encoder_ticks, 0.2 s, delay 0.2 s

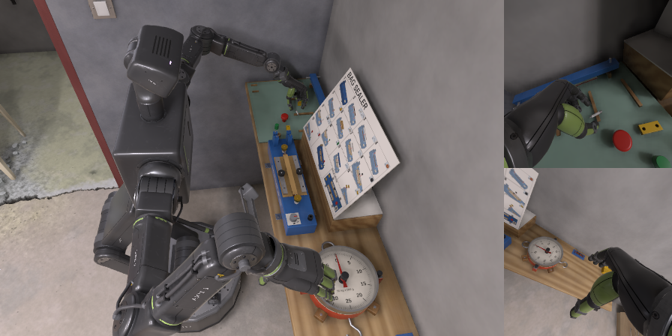R joints -9 98 62 94 97 -105 12, 342 -477 429, 0 0 -100, 100 0 0, 96, tips 15 -12 123, 21 106 124, 4 106 125, -13 107 122, -28 104 102. L joints 63 78 -79 88 93 -33 20, 514 428 37, 5 -35 -94, -99 -14 0, 21, tips 15 -21 125, 15 -71 125, 7 -43 74, -10 -40 66, -22 -39 60. Torso joints 431. Base. Camera 233 -730 1095, 5 62 -79, 100 -5 3
1942,3164,2754,3121,3151,856,2181,96,15,-12,123,21,106,124,4,106,125,-13,107,122,-28,104,102,2760,2935,1148,3051,3102,1678,2280,21,15,-21,125,15,-71,125,7,-43,74,-10,-40,66,-22,-39,60,431,0,0,2048

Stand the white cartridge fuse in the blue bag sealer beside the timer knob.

1942,3163,2753,3122,3150,856,2181,96,15,-12,123,21,106,124,4,106,125,-13,107,122,-28,104,102,2702,2936,1176,2986,3375,1707,2063,10,15,-28,124,15,-64,125,7,-44,74,-10,-40,66,-21,-39,59,432,0,0,2048
